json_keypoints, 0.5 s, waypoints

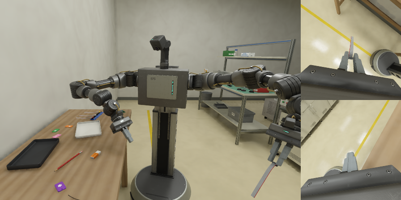R 528 -89 82, 30 65 -70, 86 -50 -10, 0. L 668 508 162, 28 -34 -90, -77 -64 0, 16. Base. Camera 1270 193 513, -94 -23 -26, -24 97 2
{"right": {"points": [492.2, -166.4, 165.6, 519.8, -83.5, 82.7, 537.0, -93.6, 80.8]}, "left": {"points": [634.4, 548.3, 270.0, 654.5, 496.1, 162.3, 682.0, 519.2, 162.2]}, "base": [0.0, 0.0, 0.000]}

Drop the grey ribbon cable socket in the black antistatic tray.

{"right": {"points": [490.8, -166.8, 166.1, 518.7, -83.8, 83.4, 535.8, -93.9, 81.4]}, "left": {"points": [633.0, 547.8, 271.1, 659.4, 500.9, 163.4, 674.7, 513.7, 163.4]}, "base": [27.1, 0.0, -0.003]}
